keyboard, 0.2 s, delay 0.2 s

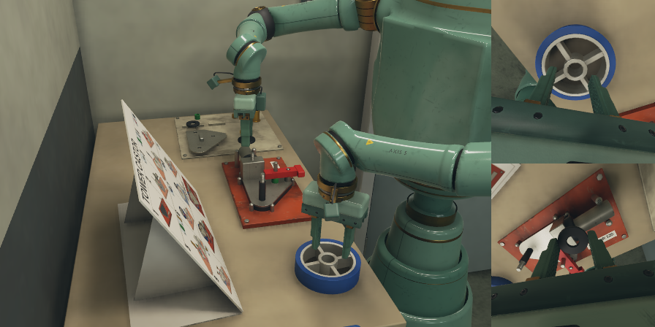R 2 503 1071, 0 100 0, 13 0 99, 43. L 161 569 723, 1 100 -1, -88 1 48, 49. Base. Camera 625, 0 47 88, 100 0 0

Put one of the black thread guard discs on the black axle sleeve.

R> d11 f2 s41 q1 x10
